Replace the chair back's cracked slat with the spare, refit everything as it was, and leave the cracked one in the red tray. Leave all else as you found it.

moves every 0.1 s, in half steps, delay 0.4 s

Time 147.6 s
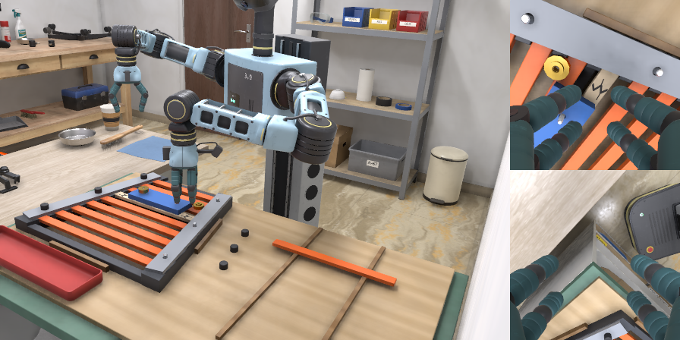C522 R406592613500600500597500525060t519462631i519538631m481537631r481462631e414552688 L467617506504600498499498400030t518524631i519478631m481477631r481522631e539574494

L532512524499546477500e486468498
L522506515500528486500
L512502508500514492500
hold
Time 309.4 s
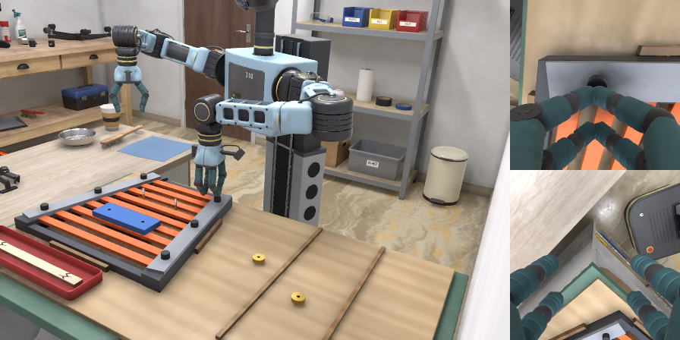C522 R406592614500600499597500526060t519462631i519538631m481537631r481462631e413552688 L479623524502600499470499405000t519503628i519494629m481495630r481505630e548563494

R503498500 Lt500474482i500541467m500538467r500462467
L501504499t500473481i500541466m500539466r500461466
L501502499i500541465m500539465r500461465
L503500500t500474479i500541463m500538463r500461463
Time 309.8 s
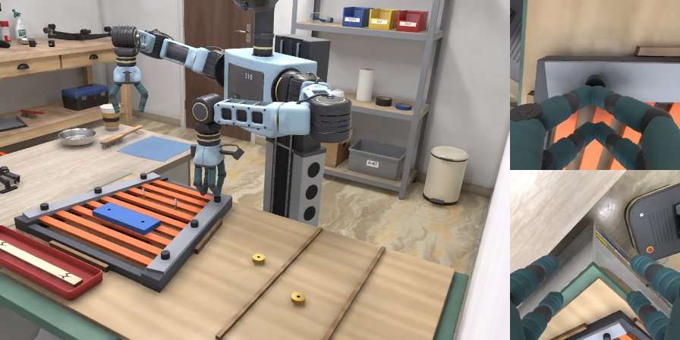C522 R406592613500600500597500526060t519462631i519538631m481537631r481462631e413552688 L479623524503600499470500405000t519502629i519493629m481495629r481505630e548563494

L503498500i500541462r500461462
L501496501t500478482i500537468m500534468r500465468
L494490503500500503500t500483488i500531477m500528477r500472477
L487482507502500504500t500489493i500523485m500520485r500479485
L483478509t500495497i500514492m500512492r500488492
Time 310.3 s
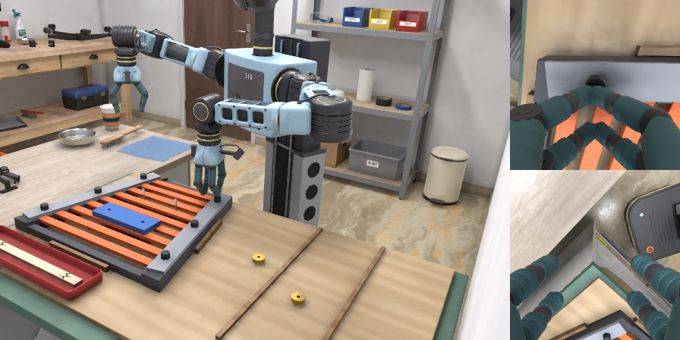C522 R406592613500600500597500526060t519462631i519538631m481537631r481462631e413552688 L479623524502600499470500405000t519502629i519493630m481496629r481505630e548563494

L483480509502500504500t500501500i500504498m500502498r500498498
L489486506t500507502i500494502m500493502r500506502
Lt500507502m500493502r500507502
Lt500506502m500493502r500506502
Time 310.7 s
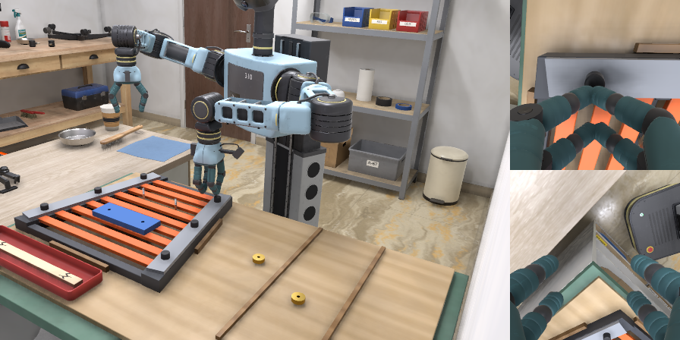C522 R406592613500600500597500526060t519462631i519538631m481537631r481462631e413552688 L478621524501600499470500405000t519503628i519493629m481495629r481505629e548562494

Li500498501m500496501r500503501
Lt500501501m500498501r500501501
Lt500499500i500501500r500499500
Lt500492495i500514492m500513493r500486493
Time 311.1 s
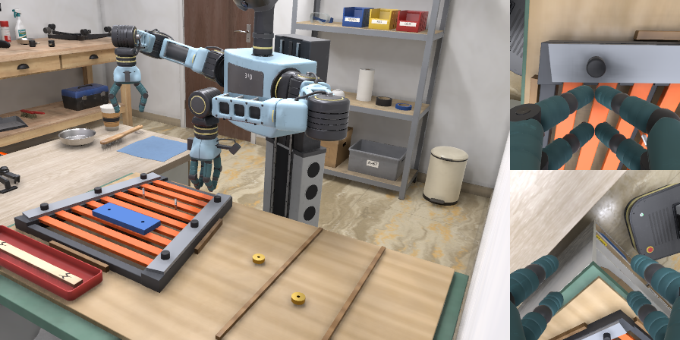C522 R406592613500600500597500526060t519462631i519538631m481537631r481462631e413552688 L476619525499600500470500405003t519509630i519490630m481490629r481509630e546561494

Lt500476484i500536473m500536474r500464473
Lt500466471i500545451m500546452r500455451
Lt500471476i500539457m500540458r500461457
Lt500476482i500534467m500535467r500466467
Lt500482487i500529475m500529475r500472475
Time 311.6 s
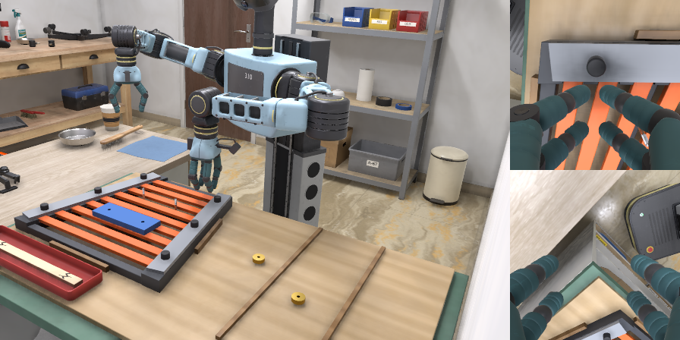C522 R406592613500600500597500526060t519462631i519538631m481537631r481462631e413552688 L476619525499600500470500405003t519510630i519490630m481488630r481509630e546561494

Lt500487491i500522483m500522483r500479483
Lt500493495i500514490m500515490r500486490
Lt500498499i500505496m500506496r500495496
Lt500504502i500496501m500496501r500504501
Lt500508503i500490503m500490503r500509503
Li500491504m500491503
Lt500490495i500514492m500514492r500486492
Lt499472482i500537470m500537470r500463470
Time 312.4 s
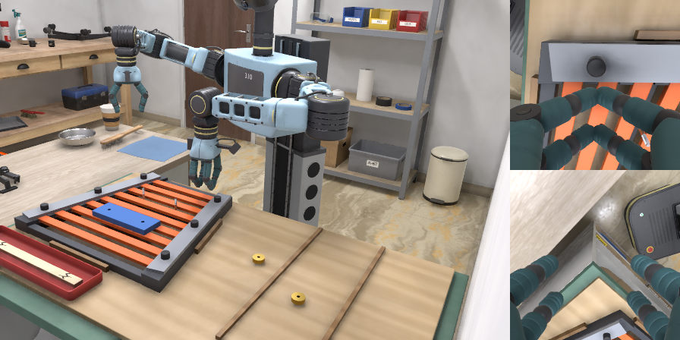C522 R406592613500600500597500526060t519462631i519538631m481537631r481462631e413552688 L476619525499600500470500405000t519507627i519496626m481494626r481505626e546561494

Lt499465471i500544451m500545452r500456451
Lt500472477i500536460m500537461r500463460
Lt500477483i500531470m500532470r500468469
Lt501483488i500525478m500527478r500474477
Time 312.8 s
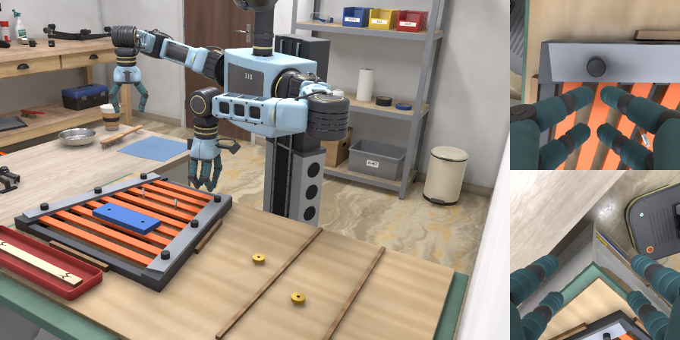C522 R406592613500600500597500526060t519462631i519538631m481537631r481462631e413552688 L476619525499600500470500405000t519508627i519495626m481493626r481505626e546561494

Lt500488493i500519486m500520486r500480485
Lt500493496i500511492m500513492r500488491
Lt500499500i500503498m500504497r500496497
Lt500505503i500494503m500495502r500505502
Lt500509504i500489505m500489505r500510505
hold
Lt500490495i500513492m500514493r500486492
Lt500471482i500537470m500538470r500463470
Lt500464471i500544451m500545451r500456451
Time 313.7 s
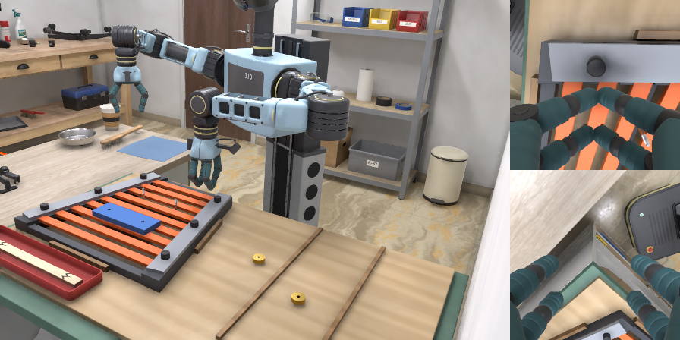C522 R406592613500600500597500526060t519462631i519538631m481537631r481462631e413552688 L476619525499600500470500405000t519510627i519494625m481492626r481507625e546561494

Lt500473478i500535463m500537461r500464462
Lt500478483i500529472m500532470r500469471
Lt500483488i500523481m500526478r500475479
Lt500488493i500517488m500520486r500482486
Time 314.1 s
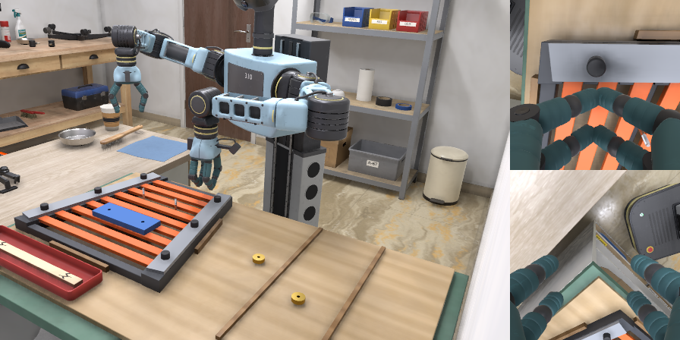C522 R406592613500600500597500526060t519462631i519538631m481537631r481462631e413552688 L476619525499600500470500405000t519507626i519498623m481494625r481504624e546561494

Lt500493497i500509494m500512492r500489493
L490498493500502500500t500497499i500504497m500507495r500494496
L471496478500504500500t500514504i500485505m500488503r500513504
L441496458500508500500t500534506i500462508m500466507r500536507
L409496434500514500500t500539505i500455508m500458507r500544507
L386498417500518500500t500527502i500466504m500468504r500534504e410496506
L370498408499520501500t500511499i500483500m500484500r500517500e394492513
L367498405499520501500t500501499i500496499m500496499r500504499
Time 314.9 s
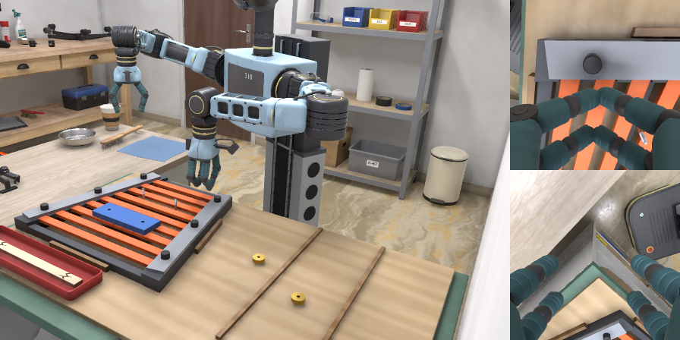C522 R406592613500600500597500526060t519462631i519538631m481537631r481462631e413552688 L474618524499600500469500405000t519510627i519496623m481492625r481506624e545561494

L365500404497520503500t500498499m500500499r500499499
L380506415497518503500i500502500m500502500
L406516434497516503500t500498500i500502500m500502500r500498500
L439520457m500502500
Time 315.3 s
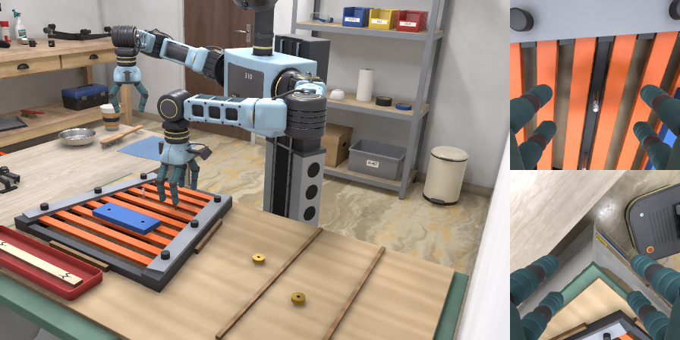C522 R406592613500600500597500526060t519462631i519538631m481537631r481462631e413552688 L454618510501600501459501409076t519547632i519454631m481454632r481546631e527561496

L470514477t500498500i500502500r500498500
L488506489
Lm500501500
Li500501500m500501500r500499500
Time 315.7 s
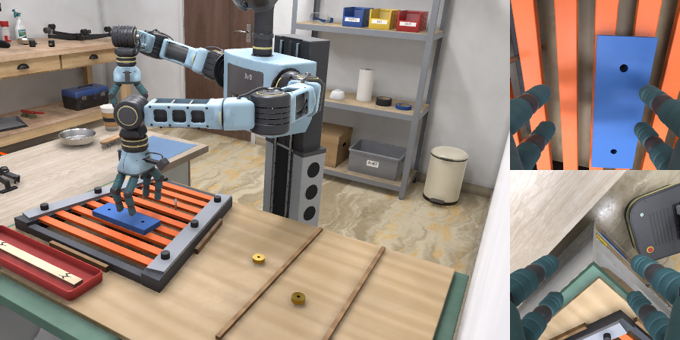C522 R406592613500600500597500526060t519462631i519538631m481537631r481462631e413552688 L437619497501600502451502413073t519545631i519455631m481455631r481545631e513562500

hold
L501502501t500499500i500501500m500502500r500499500
L503510500i500501500
L503522500r500499500
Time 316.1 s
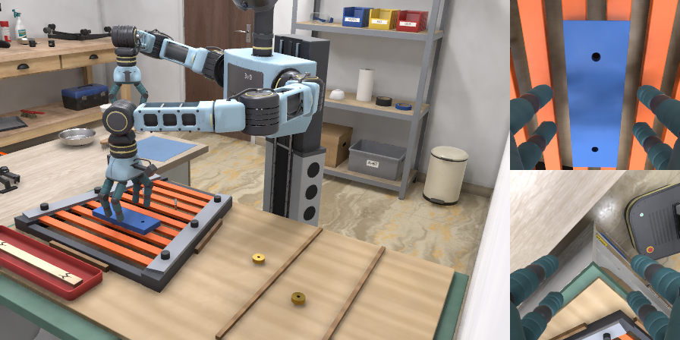C522 R406592613500600500597500526060t519462631i519538631m481537631r481462631e413552688 L433621494500600501449501414070t519543631i519457631m481457631r481543631e509563502

L503528500
L503528500
L503522500
L501516501
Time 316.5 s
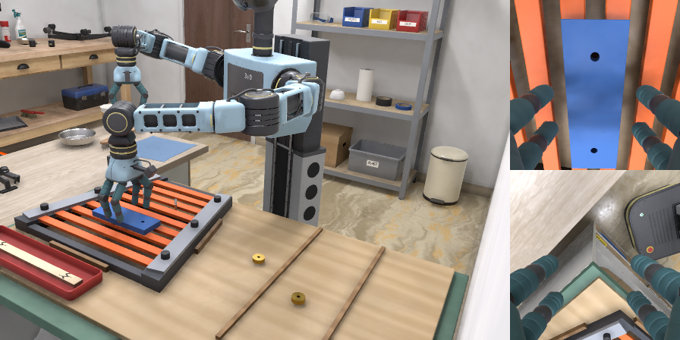C522 R406592613500600500597500526060t519462631i519538631m481537631r481462631e413552688 L433622494500600500449500414069t519542631i519458631m481458631r481543631e509563502

hold
hold
hold
hold
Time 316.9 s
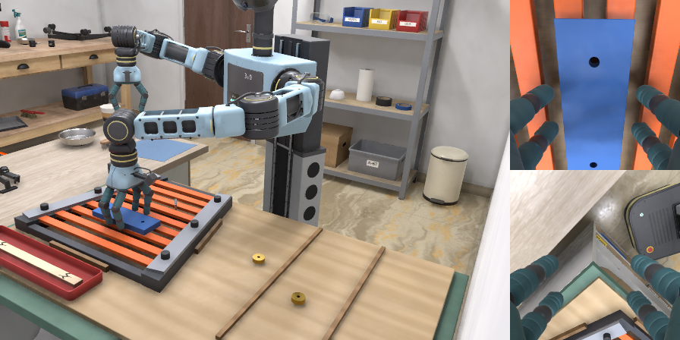C522 R406592613500600500597500526060t519462631i519538631m481537631r481462631e413552688 L433627494500600500449500414068t519542631i519458631m481458631r481542631e509565502

hold
hold
hold
L506498500
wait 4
